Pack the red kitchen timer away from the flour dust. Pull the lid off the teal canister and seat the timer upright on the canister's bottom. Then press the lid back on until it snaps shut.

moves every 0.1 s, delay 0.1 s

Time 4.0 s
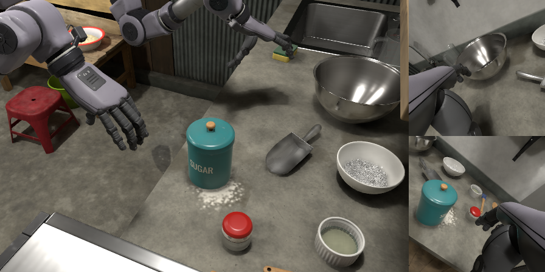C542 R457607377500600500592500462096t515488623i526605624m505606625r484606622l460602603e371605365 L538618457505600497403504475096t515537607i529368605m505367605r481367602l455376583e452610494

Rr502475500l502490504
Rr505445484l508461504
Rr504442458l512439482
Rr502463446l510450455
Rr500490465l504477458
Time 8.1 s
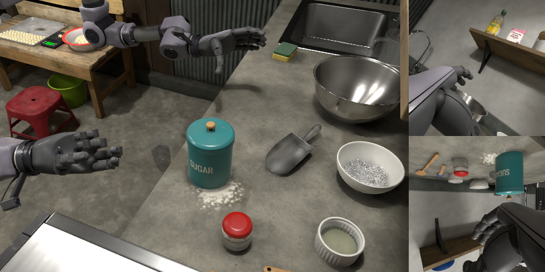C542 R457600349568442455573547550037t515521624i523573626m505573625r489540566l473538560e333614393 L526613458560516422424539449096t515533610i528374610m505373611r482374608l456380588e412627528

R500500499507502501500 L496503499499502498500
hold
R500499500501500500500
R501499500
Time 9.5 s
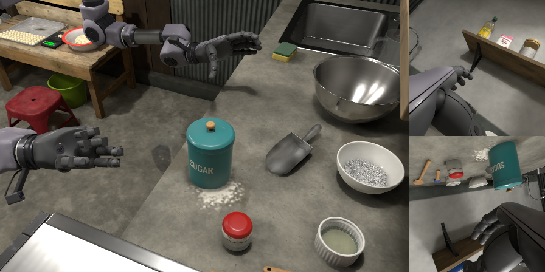C542 R458600348567449446574540554037t515521624i523573626m505573625r489540566l473538560e333614394 L522616457552507415423546456096t515533610i528374610m505373611r482374608l456380588e411627532

L482512505496511491500
L486509504497508494500
L493505502498504497500
hold
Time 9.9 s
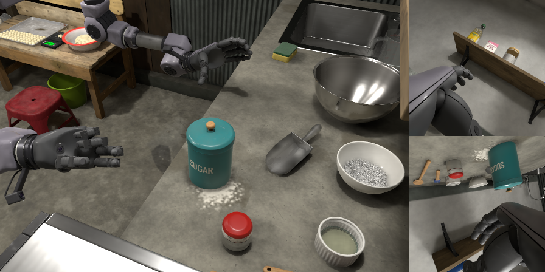C542 R458600348567449446574540554037t515521624i523573626m505573625r489540566l473538560e333614394 L514620458540496408423553464096t515533610i528374610m505373611r482374608l456380588e410627537

L500500500
hold
hold
R500500500502500501500
R502499498508501501500
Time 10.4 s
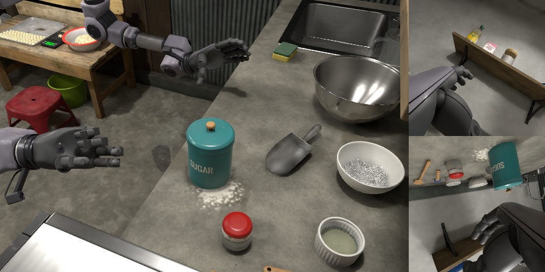C542 R458600348567449446574540554037t515521624i523573626m505573625r489540566l473538560e333614394 L513621458539495408423554465096t515533610i528374610m505373611r482374608l456380588e411627538

R505498497518502502500
R507498499527502503500
R507499504530501503500
R505501507525500503500
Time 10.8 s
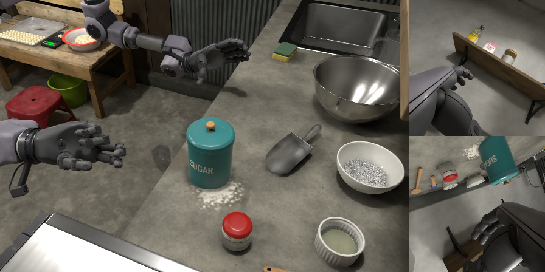C542 R459600347567465434574529560037t515521624i523573626m505573625r489540566l473538560e334615394 L513621458539495408423554465096t515533610i528374610m505373611r482374608l456380588e411627538

R503501505515500502500
hold
hold
hold
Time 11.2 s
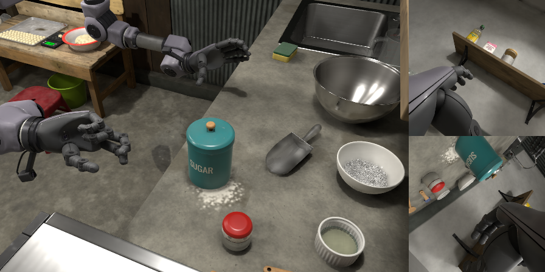C542 R461601349567484428574516566037t515521624i523573626m505573625r489540566l473538560e336616395 L513621458539495408423553465096t515533610i528374610m505373611r482374608l456380588e411627537

hold
R502499503506499502500 L498506498499504496500
R505498506513499504500 L497512495498508492500
R508495510520497506500 L498516492497514490500
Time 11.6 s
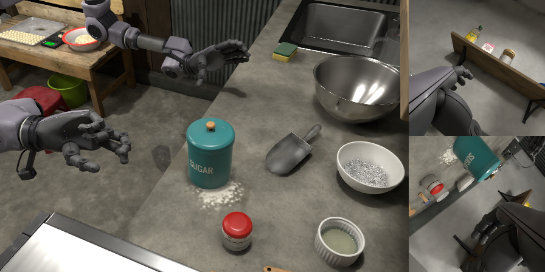C542 R461601349568489428573513567037t515521624i523573626m505573625r489540566l473538560e336616395 L512622458535493407424556467096t515533610i528374610m505373611r482374608l456380588e411627537

R511494514526496507500 L499517490497519491500
R513494519531494509500 L500515485500525495500
R515494522533493510500 L503511482503528500500
R517494524534493511500 L505507480507528505500
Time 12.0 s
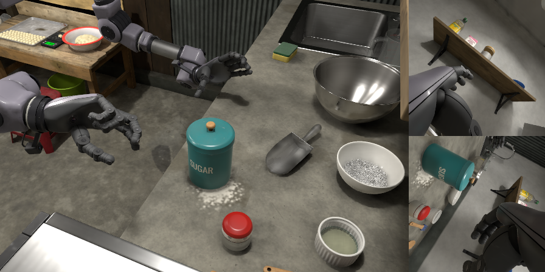C542 R466601356572524435568494573037t515521624i523573626m505573625r489540566l473538560e341616390 L511628452506488401423563488096t515533610i528374610m505373611r482374608l456380588e423626534

R519495523534492511500 L507504479510526508500
R521497523535491511500 L507500479512522511500
R522499520534490510500 L507498478514518513500
R522501520534489509500 L505497478516514513500
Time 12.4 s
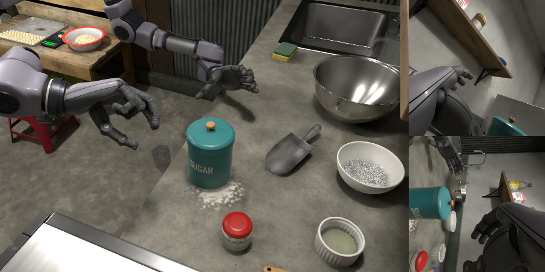C542 R474601367571561464563468571037t515521624i523573626m505573625r489540566l473538560e354615381 L512630443471500404418552524096t515533610i528374610m505373611r482374608l456380588e436623529

R520502519534489508500 L505494479516510513500
R517503519535488507500 L504493478516506515500
R514504518534489505500 L502492478516503515500
R510504515531491504500 L501492480514499515500
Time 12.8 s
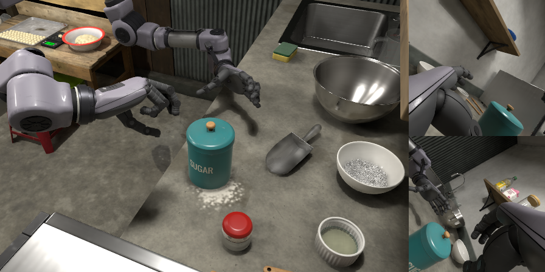C542 R482602377565575509557443559037t515521624i523573626m505573625r489540566l473538560e365612375 L513629434457513410414526545096t515533610i528374610m505373611r482374608l456380588e439622520

R508503512528493503500 L500493483513496514500
R505503507520496501500 L500496488509496511500
R503502504513498500500 L500496492506496508500
R501501503506499500500
